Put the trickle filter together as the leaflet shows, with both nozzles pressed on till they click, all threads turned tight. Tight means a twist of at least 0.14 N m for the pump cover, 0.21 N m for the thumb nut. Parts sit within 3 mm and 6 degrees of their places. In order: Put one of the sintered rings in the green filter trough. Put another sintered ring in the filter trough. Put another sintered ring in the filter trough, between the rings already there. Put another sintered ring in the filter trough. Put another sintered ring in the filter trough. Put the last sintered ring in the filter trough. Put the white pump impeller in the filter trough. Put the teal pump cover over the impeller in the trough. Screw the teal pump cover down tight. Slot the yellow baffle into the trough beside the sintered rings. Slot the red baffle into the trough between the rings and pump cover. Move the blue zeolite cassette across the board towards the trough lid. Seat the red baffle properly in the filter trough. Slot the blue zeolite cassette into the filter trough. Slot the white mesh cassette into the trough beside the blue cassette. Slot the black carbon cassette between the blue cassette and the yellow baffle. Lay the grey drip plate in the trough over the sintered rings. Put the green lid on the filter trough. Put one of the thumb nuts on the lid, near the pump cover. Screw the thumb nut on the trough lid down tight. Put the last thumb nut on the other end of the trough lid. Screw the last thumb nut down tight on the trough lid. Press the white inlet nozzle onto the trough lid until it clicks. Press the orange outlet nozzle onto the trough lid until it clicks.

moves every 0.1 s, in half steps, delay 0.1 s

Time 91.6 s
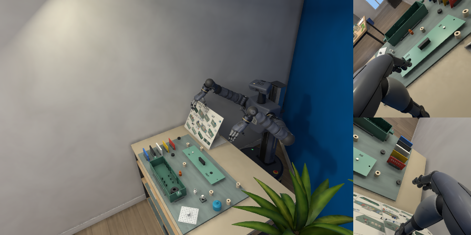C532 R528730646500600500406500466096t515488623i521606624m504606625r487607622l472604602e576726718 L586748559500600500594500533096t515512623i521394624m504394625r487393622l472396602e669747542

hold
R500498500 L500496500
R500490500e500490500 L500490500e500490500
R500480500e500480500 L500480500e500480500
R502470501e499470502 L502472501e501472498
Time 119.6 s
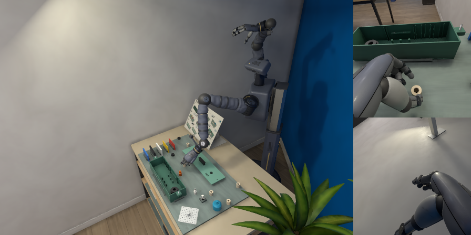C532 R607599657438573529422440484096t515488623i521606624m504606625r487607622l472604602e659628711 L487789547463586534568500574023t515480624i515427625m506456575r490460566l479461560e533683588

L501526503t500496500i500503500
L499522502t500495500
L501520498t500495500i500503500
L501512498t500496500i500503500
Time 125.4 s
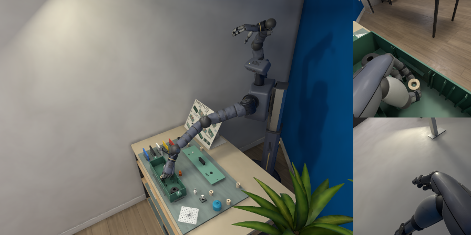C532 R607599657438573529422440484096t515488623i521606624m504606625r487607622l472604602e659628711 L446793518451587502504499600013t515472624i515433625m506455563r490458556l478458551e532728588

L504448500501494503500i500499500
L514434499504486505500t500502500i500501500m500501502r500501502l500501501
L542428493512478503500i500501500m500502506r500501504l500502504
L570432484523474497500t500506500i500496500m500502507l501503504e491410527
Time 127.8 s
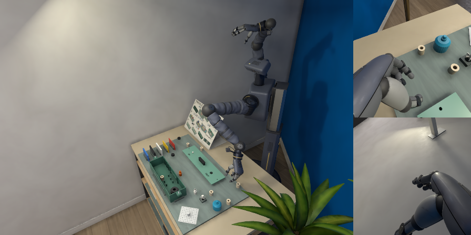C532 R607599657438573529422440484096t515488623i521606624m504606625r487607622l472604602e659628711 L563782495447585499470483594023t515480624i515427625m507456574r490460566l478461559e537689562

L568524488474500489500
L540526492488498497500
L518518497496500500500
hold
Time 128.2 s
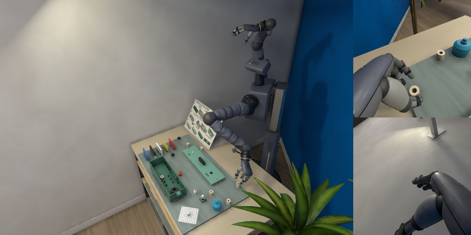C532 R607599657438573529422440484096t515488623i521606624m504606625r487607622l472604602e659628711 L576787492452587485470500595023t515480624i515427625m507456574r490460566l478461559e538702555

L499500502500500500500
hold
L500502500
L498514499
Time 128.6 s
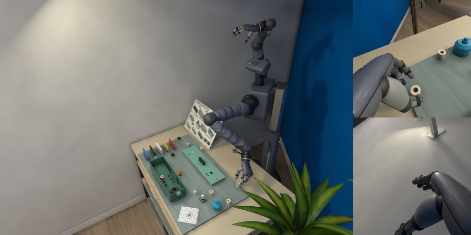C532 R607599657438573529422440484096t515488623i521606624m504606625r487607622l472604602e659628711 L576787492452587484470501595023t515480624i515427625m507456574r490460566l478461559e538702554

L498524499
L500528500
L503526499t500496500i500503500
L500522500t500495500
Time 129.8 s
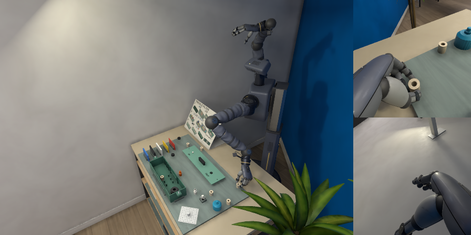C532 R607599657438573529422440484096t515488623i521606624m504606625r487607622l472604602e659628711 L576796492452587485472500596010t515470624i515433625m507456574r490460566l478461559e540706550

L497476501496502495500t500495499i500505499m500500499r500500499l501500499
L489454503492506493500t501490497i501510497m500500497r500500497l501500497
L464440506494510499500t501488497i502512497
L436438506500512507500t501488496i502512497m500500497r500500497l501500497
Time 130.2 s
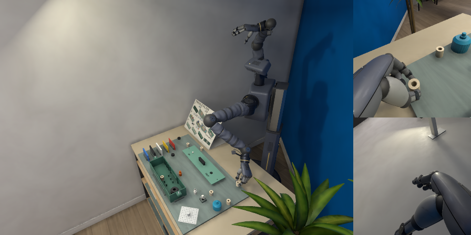C532 R607599657438573529422440484096t515488623i521606624m504606625r487607622l472604602e659628711 L574789492454587484474505597008t515469624i515435625m507456572r490460564l479461557e538705554

L413452505507512516500m500500497r500500497
L402468504514510520500m500500497r500500497l500500498e497448528
L395482504520510521500m500500497r500500497l500500498
L395488504522512518500
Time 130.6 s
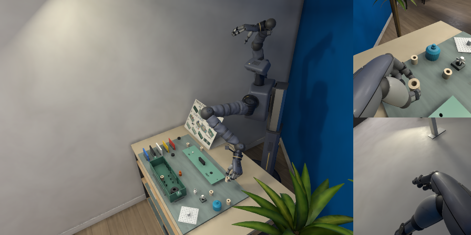C532 R607599657438573529422440484096t515488623i521606624m504606625r487607622l472604602e659628711 L555780493444582494482496598008t515468624i516435625m507456569r490460561l479460555e535696564

L394490506521512515500t501489497m500500497r500499497l500499498
L392490505522510511500
L391490506519510507500m500500497l500499498
L391490506517510503500m500500497r500499499e511460502
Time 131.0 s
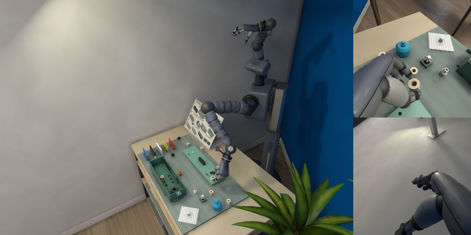C532 R607599657438573529422440484096t515488623i521606624m504606625r487607622l472604602e659628710 L528777495436576513493477597008t515468624i516435625m507456565r490459558l479459552e536685567

L391490506514510499500
L391488506512510496500
L390488508507508492500m500499499r499499499l500499499
L390488508501506491500
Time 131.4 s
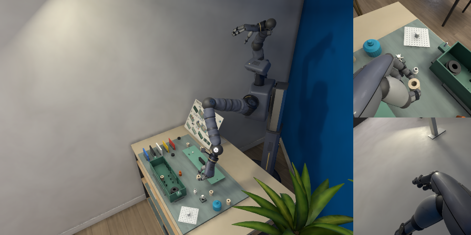C532 R607599657438573529422440484096t515488623i521606624m504606625r487607622l472604602e659628710 L505775497439575524499468595008t515468624i516435625m507456563r490458557l478459551e538678567

L391488511495504490500
L391488511490504489500
L391486511482504491500
L391488511478502494500
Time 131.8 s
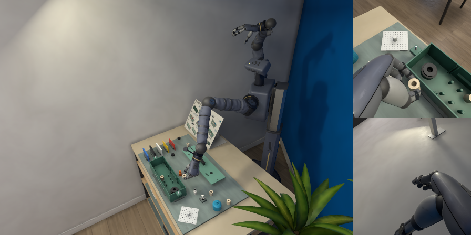C532 R607599657438573529422440484096t515488623i521606624m504606625r487607622l472604602e659628710 L482773499445581521500475597009t515468624i516435625m507455562r490458556l478458551e536680570

L390496513474500496500
L391508514472500497500
L407534514474504496500
L428556510479508496500
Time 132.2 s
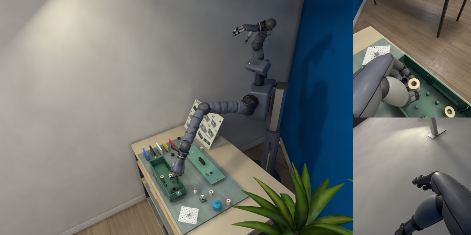C532 R607599657438573529422440484096t515488623i521606624m504606625r487607622l472604602e659628710 L461774501448585507501493600009t515468624i516435625m507455562r490458556l478458551e531696581

L461558502488506497500
L487546499
L500524496
L503506499e500500493
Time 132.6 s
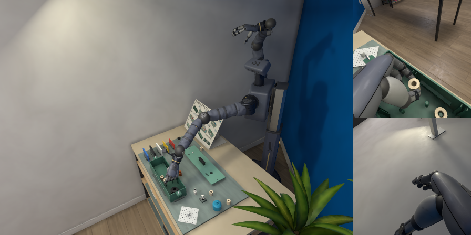C532 R607599657438573529422440484096t515488623i521606624m504606625r487607622l472604602e659628710 L454785502451587502504500600009t515468624i516435625m507455562r490458556l478458551e530717582

L502498501
hold
hold
L501506503
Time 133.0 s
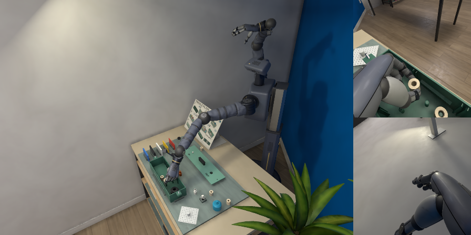C532 R607599657438573529422440484096t515488623i521606624m504606625r487607622l472604602e659628711 L454785502450587502504500600009t515468624i516435625m507455562r490458556l478458551e530717581

L500512507498500499500
L500516507
L501518503
L501522498
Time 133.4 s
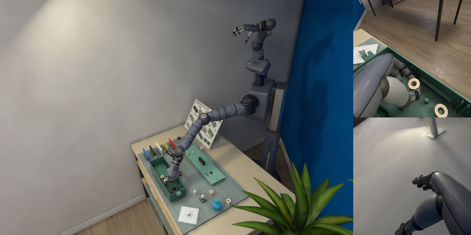C532 R607599657438573529422440484096t515488623i521606624m504606625r487607622l472604602e659628711 L454788503451587501504501600009t515468624i516435625m507455562r490458556l478458551e531719582

L501524498
L500526500
L500524500
L500514500
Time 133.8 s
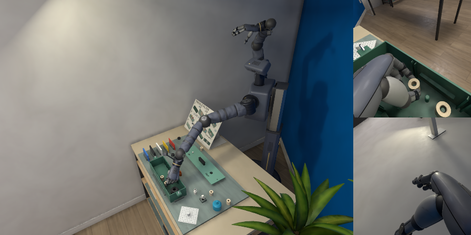C532 R607599657438573529422440484096t515488623i521606624m504606625r487607622l472604602e659628711 L454793502451587501504501600009t515468624i516435625m507455562r490458556l478458551e532723581

hold
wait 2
L500500500t501492498i501509498r500499500
Lt500497499i500503499
Lt500501500i500499500r500501500
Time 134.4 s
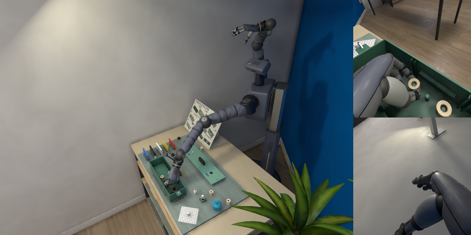C532 R607599657438573529422440484096t515488623i521606624m504606625r487607622l472604602e659628711 L454794502451587501504501600009t515469624i516435625m507455562r490458556l478458551e532725580

L499498502t500502500i500498500r500501500
L500486500t500502500i500497500
L500472500
L504454500498498499500t500503500i500499500m500500501r500500501l500500501e490456513
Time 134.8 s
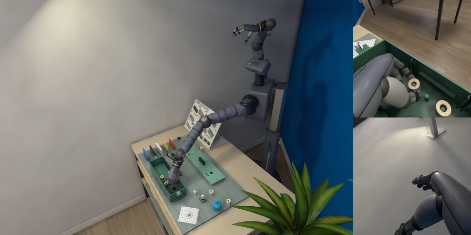C532 R607599657438573529422440484096t515488623i521606624m504606625r487607622l472604602e659628711 L454793502451587502504501600012t515471624i515432625m507455562r490458556l478458550e532724580

L510440499t500503500i500501500m500501505r500502503l500501503e490444520
L534432490498490499500i500501500m500501506r500501506e490438529
L560434482498482499500t500506500i500496500m500500506r500501504l501502505
L582454477498476496500i500495500m499500506r500500503l501501503
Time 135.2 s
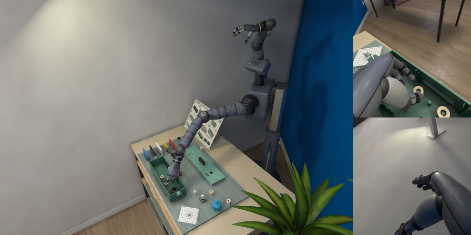C532 R607599657438573529422440484096t515488623i521606624m504606625r487607622l472604602e659628711 L459780501451587498499502600015t515474624i515432625m507456567r490460561l478459553e529710587

L596482472498472496500m499500505r500500502l501502503
L602500471498470496500m500500504r500500502l501501503e498490527
L602510471499470495500r500500502e499498521
L602514471497470493500m500500501r500500502e499512513
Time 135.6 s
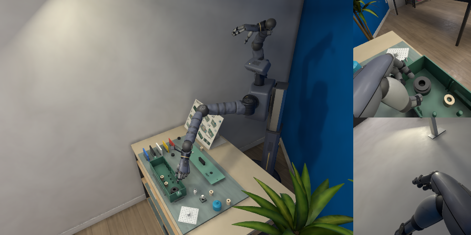C532 R607599657438573529422440484096t515488623i521606624m504606625r487607622l472604602e659628711 L477776496454588488482503598022t515479624i515427625m506456573r490460563l479461557e529706592

L600514470496470495500r500500502l500500501
L599512471498470496500
L599512471498470496500
L600514470497470493500e502528501
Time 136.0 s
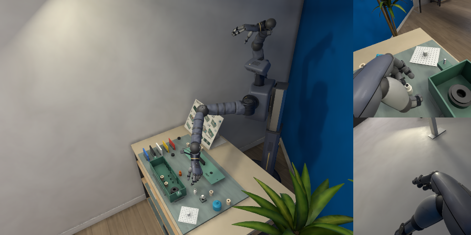C532 R607599657438573529422440484096t515488623i521606624m504606625r487607622l472604602e659628710 L501779488462589476458506591023t515479624i515427625m506456574r490460566l479461559e529710595

L599516471497470493500
L594520473498472496500
L586524475498476496500
L562528482499482497500
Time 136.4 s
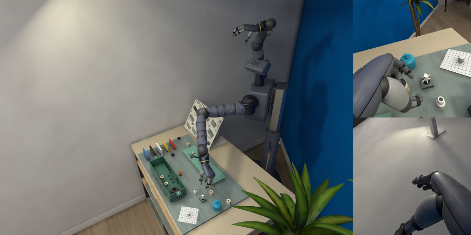C532 R607599657438573529422440484096t515488623i521606624m504606625r487607622l472604602e659628710 L520782482470590468442510581023t515479624i515427625m506456574r490460566l479461559e530715593

L534528490499490497500
L514518497
L503508499500498500500
L500500500
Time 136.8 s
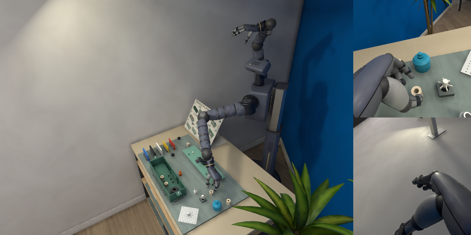C532 R607599657438573529422440484096t515488623i521606624m504606625r487607622l472604602e659628710 L529788480474590465436511576023t515479624i515427625m506456574r490460566l479461559e531721591

hold
hold
hold
L499500502
hold
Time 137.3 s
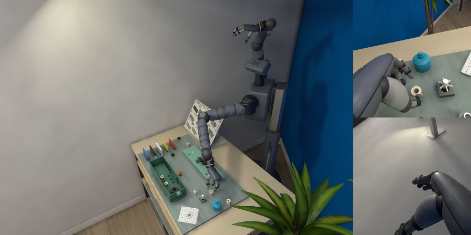C532 R607599657438573529422440484096t515488623i521606624m504606625r487607622l472604602e659628710 L529788480474590465435511575023t515479624i515427625m506456574r490460566l479461559e531722591

L499500502
hold
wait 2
L503510499e500498496
L504522498500502500500
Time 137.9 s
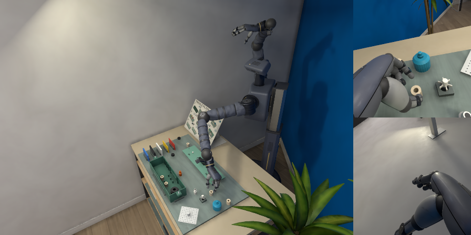C532 R607599657438573529422440484096t515488623i521606624m504606625r487607622l472604602e659628710 L529788480474590465435511575023t515479624i515427625m506456574r490460566l479461559e531722592

L504526498
L503524499t500497500i499503500
L500522500t500496500i499504500
L499520502t500496500i500504500
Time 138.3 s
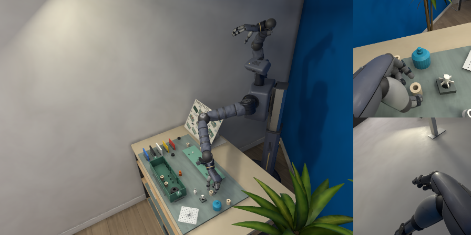C532 R607599657438573529422440484096t515488623i521606624m504606625r487607622l472604602e659628711 L529793479474590465436511576021t515478624i515428625m506456574r490460566l479461559e531725590

L501512503499502497500t500497500i500504500
L502502501499504497500t500497500i500504500
Lt500497500i500504500
Lt500497500i500505500
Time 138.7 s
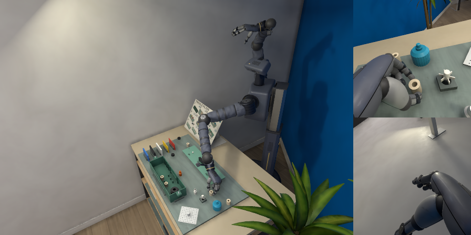C532 R607599657438573529422440484096t515488623i521606624m504606625r487607622l472604602e659628711 L529795480474590465437512577015t515474624i515432625m506456574r490460566l479461559e532726590

Lt500497500i500505500
Lt500497500i500505500
L500496500i500503499
L500476500t500493498i501507497m500500498r500500498l500499499
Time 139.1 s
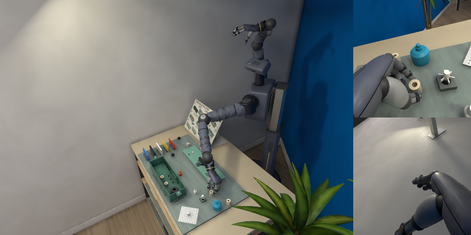C532 R607599657438573529422440484096t515488623i521606624m504606625r487607622l472604602e659628711 L529795480474590465437512577011t515472624i515436626m506456574r490460566l479461559e531726590

L495452501t501487496i502511496m500500497r500500497l501500497e492460509
L478430510496504502500m500500497l501500497
L456420518492510505500i502511497m500500497r500500497l501499497
L431432529493516503500m500500497r500500497l501500497
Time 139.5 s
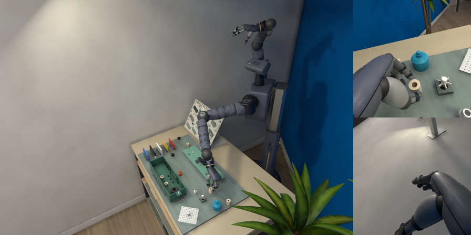C532 R607599657438573529422440484096t515488623i521606624m504606625r487607622l472604602e659628711 L527786480473590465438512577009t515471624i516437625m506456571r490460563l479461557e530719592

L412452533499522502500m500500497l500500498e499470532
L400472538502528501500m500500497r500500497l500500498e500470523
L398484537503530499500e500476516
L397490538502530501500m500500497r500499497l500499498e500486512
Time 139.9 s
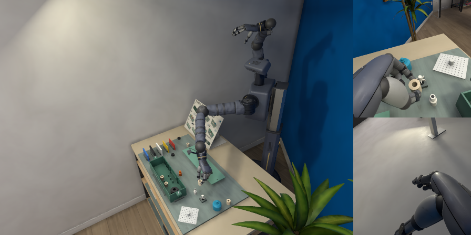C532 R607599657438573529422440484096t515488623i521606624m504606625r487607622l472604602e659627711 L510775487467589468450513586009t515471624i516437625m506456567r490460560l479461554e530712599

L397490538502530501500e501488510
L397490538502530501500t502489497m500500497l500499499e501486503
L397492538500530500500e499492497
L397492538499532502500m500499498r499499499l500499499
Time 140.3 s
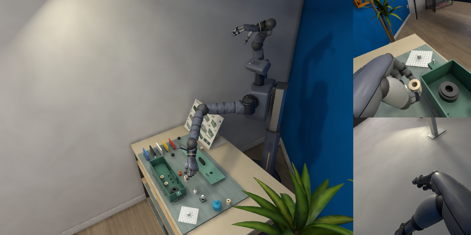C532 R607599657438573529422440484096t515488623i521606624m504606625r487607622l472604602e659627711 L487773496460589477471511595009t515471624i516437625m506456564r490459557l479460552e530710601

L397494538499532502500
L398500537499534502500
L401512536499534502500r500498499e498506468
L415536533500532500500
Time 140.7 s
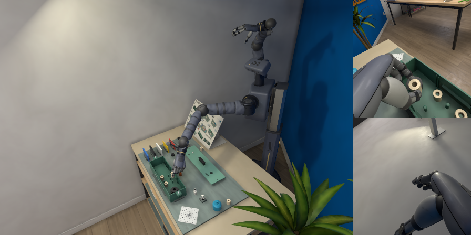C532 R607599657438573529422440484096t515488623i521606624m504606625r487607622l472604602e659628710 L465772504456589486494512599010t515471624i516437625m506455562r490459556l478459551e530711598

L432554524502530497500
L461558511502522497500
L485548502502512497500
L498528499
